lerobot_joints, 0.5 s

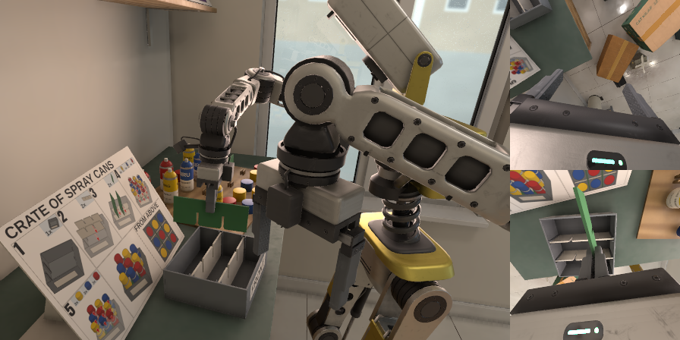R joints 102 10 -103 80 -79 82 83, 476 -2 176, 5 -2 -100, -25 -97 0, 3. L joints 120 74 -96 100 -78 111 -118, 386 394 308, 0 0 -100, -57 82 0, 110. Torso joints 468. Base. Camera 496 709 566, -15 -91 -38, -99 14 6
{"right_j1.pos": 102.2, "right_j2.pos": 10.2, "right_j3.pos": -102.7, "right_j4.pos": 80.5, "right_j5.pos": -79.2, "right_j6.pos": 81.7, "right_j7.pos": 82.7, "right_grip.pos": 2, "left_j1.pos": 120.0, "left_j2.pos": 73.7, "left_j3.pos": -96.3, "left_j4.pos": 99.9, "left_j5.pos": -77.5, "left_j6.pos": 110.6, "left_j7.pos": -117.6, "left_grip.pos": 100, "t1.pos": 468.4, "forward.pos": 0.0, "left.pos": 0.0, "turn_left.pos": 0.0}

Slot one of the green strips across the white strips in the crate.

{"right_j1.pos": 99.1, "right_j2.pos": -4.3, "right_j3.pos": -103.4, "right_j4.pos": 68.7, "right_j5.pos": -79.8, "right_j6.pos": 80.6, "right_j7.pos": 95.0, "right_grip.pos": 0, "left_j1.pos": 120.1, "left_j2.pos": 73.7, "left_j3.pos": -96.3, "left_j4.pos": 99.9, "left_j5.pos": -77.5, "left_j6.pos": 110.6, "left_j7.pos": -117.6, "left_grip.pos": 100, "t1.pos": 468.4, "forward.pos": 0.0, "left.pos": 0.0, "turn_left.pos": 0.0}
